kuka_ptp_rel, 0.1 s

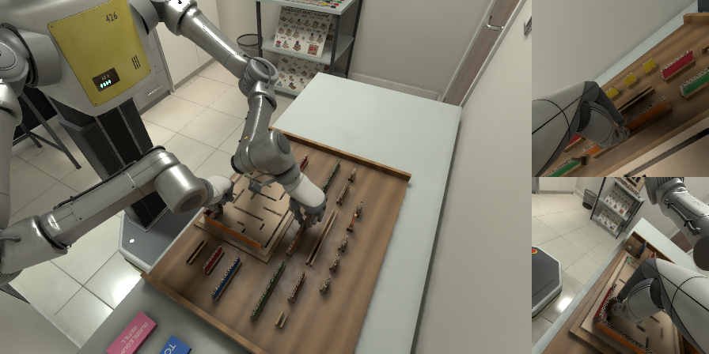R joints 44 52 -54 121 82 -63 -26, 506 -114 55, -3 -2 -100, -4 100 -2, 0, tips 17 43 134, 18 59 135, 7 49 68, -11 47 60. L joints 58 16 -64 78 23 -77 72, 735 -37 47, 0 0 -100, -100 -1 0, 0, tips 17 -41 134, 18 -58 135, 7 -47 75, -11 -44 66. Torso joints 725. Base. Camera 865 -427 698, -35 55 -76, 86 50 -3

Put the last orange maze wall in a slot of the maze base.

R: PTP_REL {A1 -0.72, A2 0.44, A3 0.26, A4 0.48, A5 -0.43, A6 0.83, A7 -0.13}
L: GRIP(0.1)
L: SET_ring({ring_x 0.0, ring_y -1.0, ring_z -1.2})
